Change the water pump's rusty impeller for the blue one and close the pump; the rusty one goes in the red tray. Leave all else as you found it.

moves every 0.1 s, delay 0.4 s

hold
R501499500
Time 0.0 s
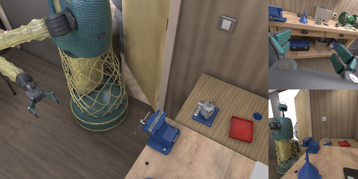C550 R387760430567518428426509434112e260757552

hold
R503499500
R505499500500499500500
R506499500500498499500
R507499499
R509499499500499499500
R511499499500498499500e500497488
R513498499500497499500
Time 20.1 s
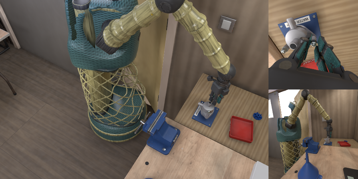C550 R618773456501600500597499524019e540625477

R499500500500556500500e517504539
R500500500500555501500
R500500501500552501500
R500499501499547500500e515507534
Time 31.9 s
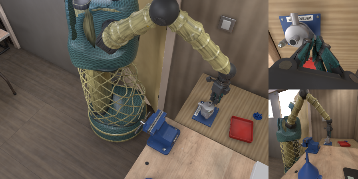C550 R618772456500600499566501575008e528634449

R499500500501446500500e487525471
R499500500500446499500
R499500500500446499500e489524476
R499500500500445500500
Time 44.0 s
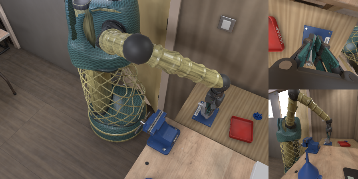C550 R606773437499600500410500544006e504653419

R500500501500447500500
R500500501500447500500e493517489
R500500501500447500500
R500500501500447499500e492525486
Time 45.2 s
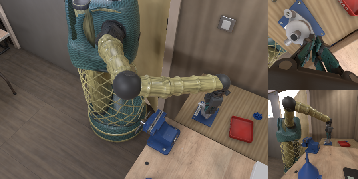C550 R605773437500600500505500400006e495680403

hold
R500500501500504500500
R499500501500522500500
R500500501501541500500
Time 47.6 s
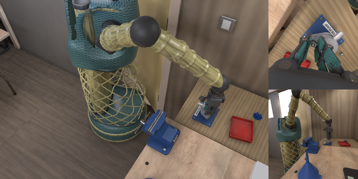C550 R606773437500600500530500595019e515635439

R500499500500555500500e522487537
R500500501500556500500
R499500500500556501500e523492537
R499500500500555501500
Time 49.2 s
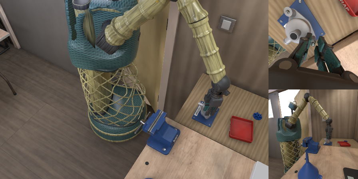C550 R606773437500600500505500400019e547625491

hold
hold
hold
R499499499500495500500
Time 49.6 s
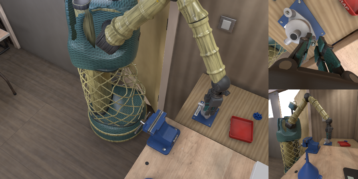C550 R606773437500600500505500400011e547625490

R499499499500488500500
R499500499500478500500
R499500500500468500500
R499500500500458500500e481497470
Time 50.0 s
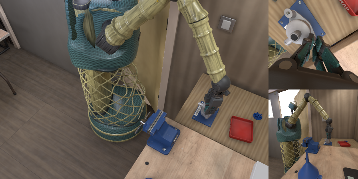C550 R606773437500600500506500400008e546624490

R499500500500449500500
R499500499500444500500
R499500499500443499500e474503458
R499500500501443499500
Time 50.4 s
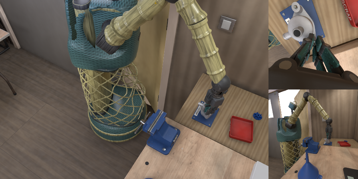C550 R606773437500600500542500409008e541624481

R499500500501444500500
R499500500500444500500e475511459
R499500500500444500500
R499500500501443500500
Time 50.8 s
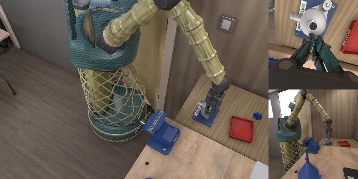C550 R606773437500600500595500468008e531624465

R499500500501443500500e475519459
R499500501500444500500
R499500501500444499500e477523462
R499500501501444499500
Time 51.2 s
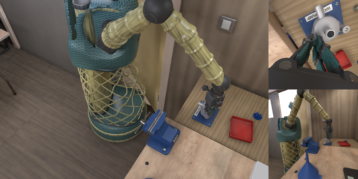C550 R606773437500600500587500549008e521630449

R499500501501443500500e479527465
R499500501500443500500
R499500501500444499500e482527471
R499500501500444499500
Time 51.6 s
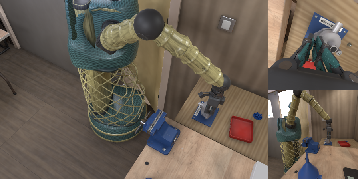C550 R606773437500600499522501597008e512639434

R498500501500444500500e485527476
R499500501500443500500
R499500500500443500500
R499500500500444500500e490522483
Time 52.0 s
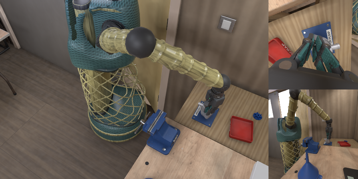C550 R606773437500600500443500582008e506649422

R499500500500446500500
R499500500500447500500e492520486
R499499500500447500500
R499499500500446500500
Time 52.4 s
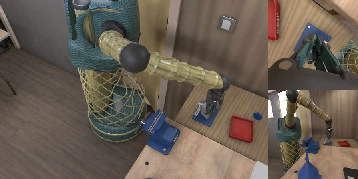C550 R606773437500600500400500502008e501659414

R499499500500446500500e494517491
R499499500499446499500e493520489
R499499500500447499500e491527486
R499499500500454500500e493525488
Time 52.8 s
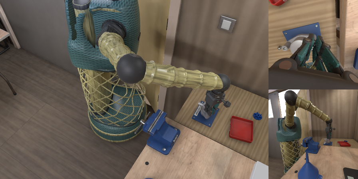C550 R606773437500600500429500430008e499666410

R499499500500473500500
hold
hold
R500499501500500500500
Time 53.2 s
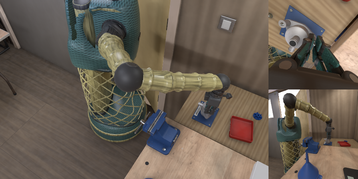C550 R605773437500600500497500400008e496676405

hold
hold
hold
hold
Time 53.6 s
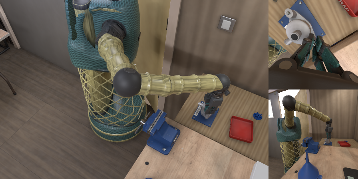C550 R605773437500600500505500400008e496677404

R499499500500501500511
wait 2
R500500500500504500500
R501500501500522500500
R500499501500541500500
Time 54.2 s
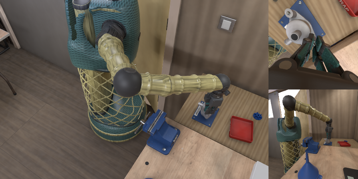C550 R605773437500600500504500400016e495677404

R500499502500550500500e508467516
R500500501500553500500e513456523
R500498501500553500500
R499499501500554500500
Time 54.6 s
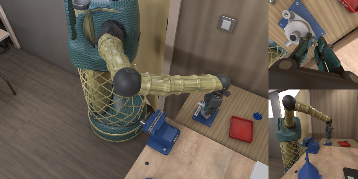C550 R605773437500600500482500402019e496675405

R499500499501554501500
R500500500501555501500e509480515
R501500501500556501500
R500499501500555500500e511477520
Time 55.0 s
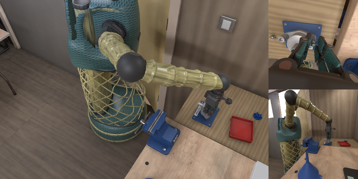C550 R605773437500600500418500443019e500660414

R500498501500556500500e511477521
R499499501500556501500
R500499500500555501500e515476526
R500500501500555500500
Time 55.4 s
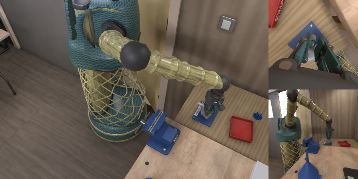C550 R605773437500600500403500523019e505650421

R500500501500556500500e518477529
R500499500500556501500
R500499500500556501500
R500499501500556500500e521481536
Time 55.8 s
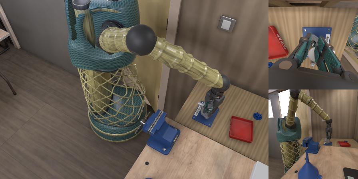C550 R605773437500600500460500592019e511640432

R500499501500556500500
R499499500500555501500
R500500500500555501500e523487537
R500500501500555500500
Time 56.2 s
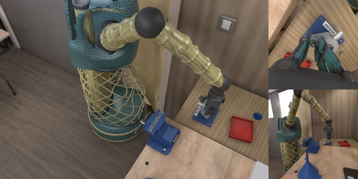C550 R606773437500600500542500591019e520631447

R499500500500556500500
R499499500500556501500e523495538
R501499500500555501500
R501500500500555500500
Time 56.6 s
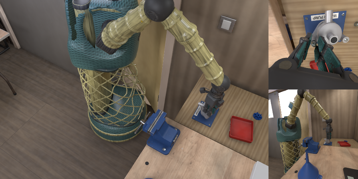C550 R606773437500600500592500539019e530625463

R500500500499555500500e523500538
R499500501499555501500
R499499501500550500500
R500499500500543500500
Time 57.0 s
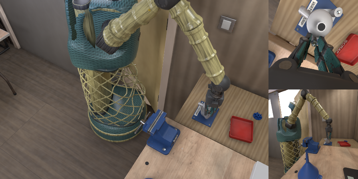C550 R606773437500600501591500458019e540623480

R499500500500533500500
R500500500500524500500
R500500501500514500500
hold
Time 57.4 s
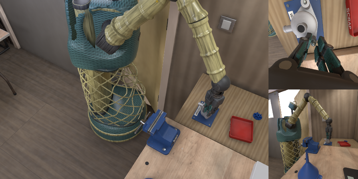C550 R606773437500600500528500404019e549625494

hold
hold
hold
R500499500500500500481
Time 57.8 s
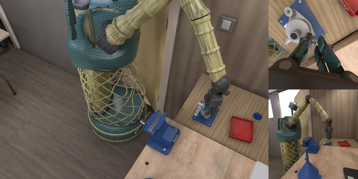C550 R606773437500600500504500400019e552627499

hold
hold
hold
R499500500500498500500
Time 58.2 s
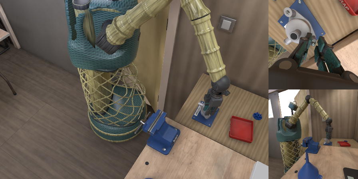C550 R606773437500600500505500400010e552627499

R499500500500491501500
R498500500499482501500e492496487
R498500500500472500500
R498500500500462500500
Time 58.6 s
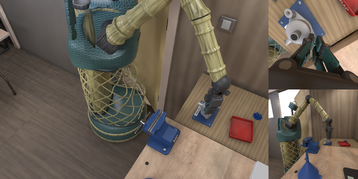C550 R606773437500600500508500400008e552626499

R498500499501453500500
R498500500501447500500
R498500500500444500500
R498500500500443500500
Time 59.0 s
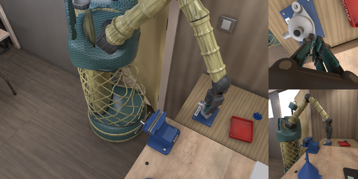C550 R606773437500600500544500410008e547624491

R498500500501444500500e474503457
R498500500501443500500
R498500500501444500500
R499500500500443500500e474510457
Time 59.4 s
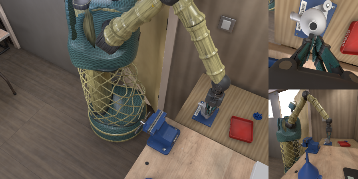C550 R606772437500600499595500469008e538623477

R499500500500443500500
R498500500501444500500
R499500500501444500500
R499500500500443500500e476520459
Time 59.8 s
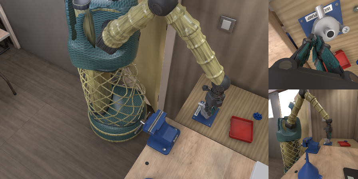C550 R606772437500600499586500550008e527626460

R499500500500443500500
R499500500500444500500
R499500500500444500500e478526465
R499500500500444500500
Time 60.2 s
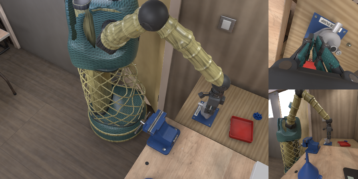C550 R606773437500600499510501599008e518633443

R499500500501444500500
R499500500500444500500e484527472
R499500500500443500500
R499499500500444500500
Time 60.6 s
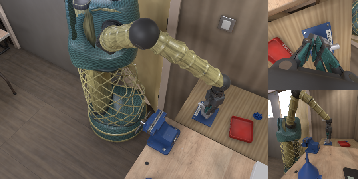C550 R606773437500600499442500581008e509643429

R499499500500444500500e488524480
R499499501500444500500
R499499500500445499500
R499498500500446499500e491520486
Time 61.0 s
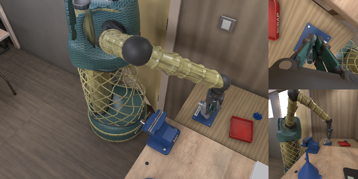C550 R606773437500600500401500511008e504653419

R499498500500447500500
R499497500500447500500e494518489
R500497501499446500500e493521488
R500497501499449500500e490534482
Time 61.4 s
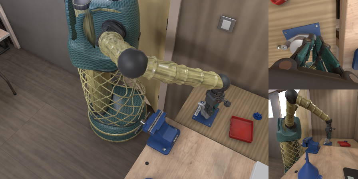C550 R606773437500600500424500435008e500662412

R500496500500467500500e491530485
R499496500501488499500
hold
R500500502500500500500
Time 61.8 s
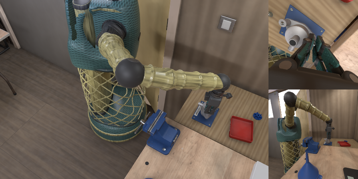C550 R606773437499600499492499400008e497673407

R501500501
R502495498500501500500
R503489495500503500500
R509487486500506500500
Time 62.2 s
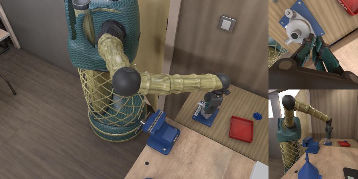C550 R605772437500600500503500400008e495676405

R516490477500508500500
R520497471499508500500
R520504471499508500500e514504502
R517514476499509500500
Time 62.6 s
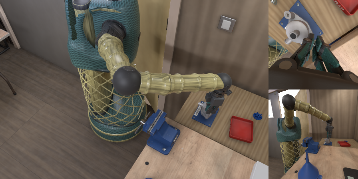C550 R608768432500600501497501400008e495675405

R513525481500509500500
R509537487500510499500
R506545492500510499500
R503541496499509500500e513514500
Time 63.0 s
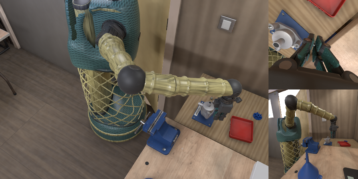C550 R616771421499600500484500401008e502676406

R501533499499507500500
R500521501
R499512501500501499500
R499505501
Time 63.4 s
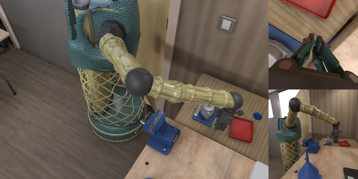C550 R618787417499600500472500404008e509681407

hold
hold
R500500501500500500528
R500500501500501500500
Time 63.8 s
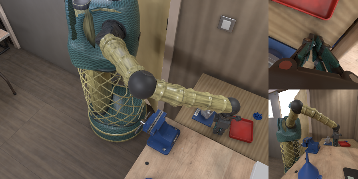C550 R618794417500600500469500405008e510684407

hold
R500497500
R500485500
R500471501499500499500
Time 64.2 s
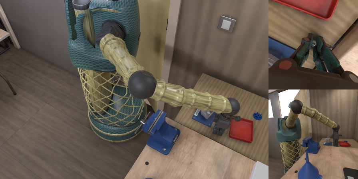C550 R618794417500600500468500405034e510684407

R500458502498501497500e482487498
R500450502498501495500
R499446502497502494500
R500447503497502495500
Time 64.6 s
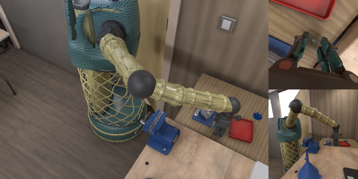C550 R618788417501600500468500405036e508681407

R499451506498502495500e482485501
R499456509498502495500e483487501
R496467513498502496500e487490501
R495476517498501497500e489492501
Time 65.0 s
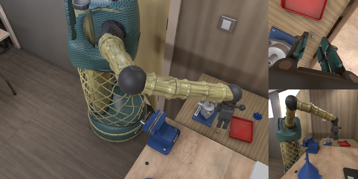C550 R618766418509600496465499406036e499674407

R493477527498501497500e489490502
R491472535498502496500
R489468540498502495500
R489469539498502495500
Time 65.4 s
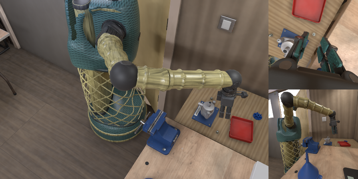C550 R617751423515599492463499407036e492669407

R492475531499502496500
R494484522499501497500
R496499515500501498500e497500499
R497514511500501498500e500506497
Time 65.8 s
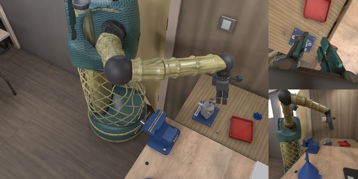C550 R613738438522597488460498408036e487662409

R499531507499501496500e502510495
R499543505498502495500e503512494
R499550504498502494500e506514494
R499551503499502494500e507515494
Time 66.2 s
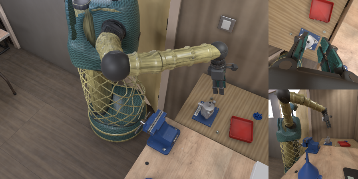C550 R611737446526596487458499409036e485661410

R499546502499501495500e508515495
R500539501499501497500e509513496
R500528501
R500517501
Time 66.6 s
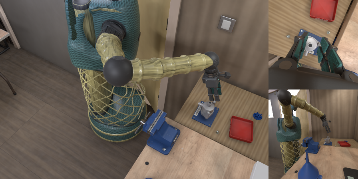C550 R610757447533593483455499411036e488666407

R499507501
R499502501
hold
hold
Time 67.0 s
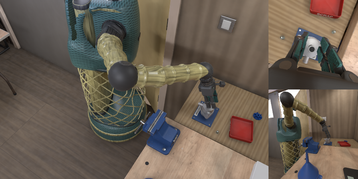C550 R610771447535592482454500411036e492670406

R500499500500500500464
hold
hold
R500500501
hold
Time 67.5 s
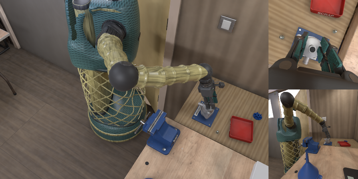C550 R610771447535592482455500411036e492670406

hold
R500494501
R500483501
R500473501e490494500
R500468501
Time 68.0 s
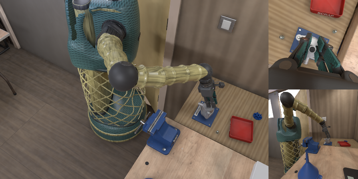C550 R610771447535592482455500411018e492670406

R504472502
R511477504
R523483509
R537488515e537484517
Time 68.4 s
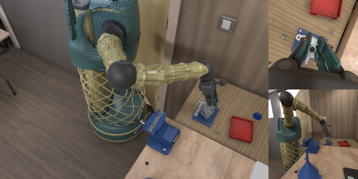C550 R610763447535592482455500411018e488668407

R547494520e549486522
R552501521e552489524
R549509520e552495524
R544519518e549502522
